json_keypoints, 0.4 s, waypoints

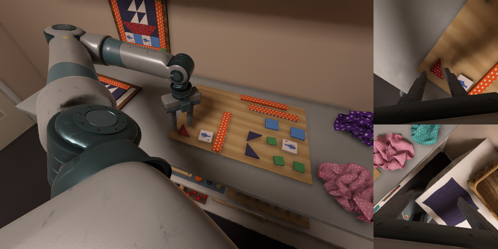R 452 -365 274, 0 0 -100, -32 -95 0, 128. L 350 416 56, -1 0 -100, 97 -23 -1, 52. Base. Head 52 50. Camera 101 61 581, 39 51 -77, 79 -61 0
{"right": {"points": [451.9, -365.6, 394.1, 476.1, -295.5, 274.2, 428.1, -435.5, 273.9]}, "left": {"points": [350.7, 415.6, 175.6, 384.5, 407.4, 55.3, 314.8, 423.8, 55.9]}, "base": [0.0, 0.0, 0.000], "head": [0.911, 0.873]}

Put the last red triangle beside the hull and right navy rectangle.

{"right": {"points": [451.9, -365.4, 394.1, 476.2, -295.2, 274.2, 428.2, -435.2, 273.9]}, "left": {"points": [350.1, 417.3, 146.7, 383.7, 408.4, 26.3, 314.3, 426.2, 27.0]}, "base": [0.0, -0.1, 0.000], "head": [0.910, 0.873]}
